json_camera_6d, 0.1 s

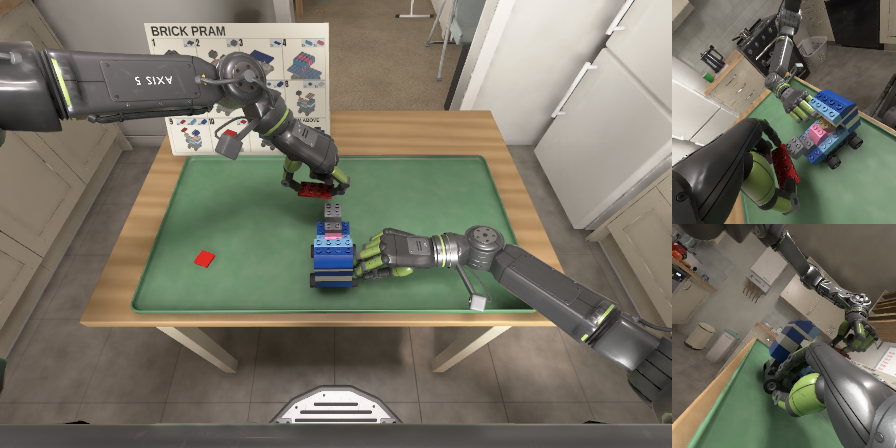R 53 95 617, -70 41 58, -71 -39 -58, 13, tips 15 33 125, 23 61 126, 6 60 126, -10 40 66, -21 39 59. L -37 -58 579, 0 57 82, -99 -14 10, 34, tips 16 -14 110, 15 -81 112, 6 -45 63, -10 -42 56, -22 -42 51. Base. Head 0 55. Camera 594, 0 -57 -82
{"right": {"position": [0.053, 0.095, 0.617], "rotation": [0.012, 0.821, -0.570, -0.713, -0.393, -0.581], "gripper": 0.013, "thumb": [0.015, 0.033, 0.125], "index": [0.023, 0.061, 0.126], "middle": [0.006, 0.060, 0.126], "ring": [-0.010, 0.040, 0.066], "little": [-0.021, 0.039, 0.059]}, "left": {"position": [-0.037, -0.058, 0.579], "rotation": [-0.173, 0.808, -0.563, -0.985, -0.141, 0.099], "gripper": 0.034, "thumb": [0.016, -0.014, 0.110], "index": [0.015, -0.081, 0.112], "middle": [0.006, -0.045, 0.063], "ring": [-0.010, -0.042, 0.056], "little": [-0.022, -0.042, 0.051]}, "base": [0.000, 0.000, 0.000], "head": [0.000, 0.961]}

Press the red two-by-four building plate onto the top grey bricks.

{"right": {"position": [0.053, 0.098, 0.620], "rotation": [0.011, 0.822, -0.570, -0.718, -0.390, -0.577], "gripper": 0.012, "thumb": [0.015, 0.033, 0.124], "index": [0.023, 0.059, 0.125], "middle": [0.006, 0.061, 0.125], "ring": [-0.010, 0.041, 0.066], "little": [-0.021, 0.039, 0.060]}, "left": {"position": [-0.009, -0.046, 0.581], "rotation": [-0.012, 0.821, -0.571, -1.000, -0.011, 0.006], "gripper": 0.019, "thumb": [0.016, -0.022, 0.109], "index": [0.016, -0.073, 0.109], "middle": [0.006, -0.045, 0.063], "ring": [-0.010, -0.042, 0.057], "little": [-0.022, -0.042, 0.051]}, "base": [0.000, 0.000, 0.000], "head": [0.002, 0.960]}
